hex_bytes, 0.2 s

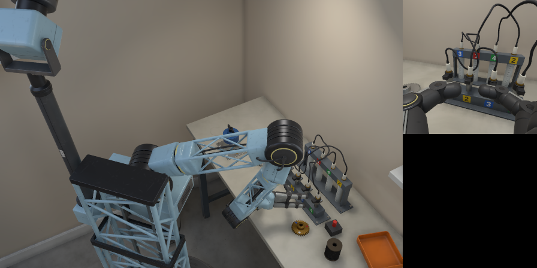R 249 1388 1107, 77 11 63, 64 0 -77, 28, tips 0 -26 158, 30 124 157, 0 25 160, -30 122 159. Base. Camera 1523, -5 70 72, 100 7 0

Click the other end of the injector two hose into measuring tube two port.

done
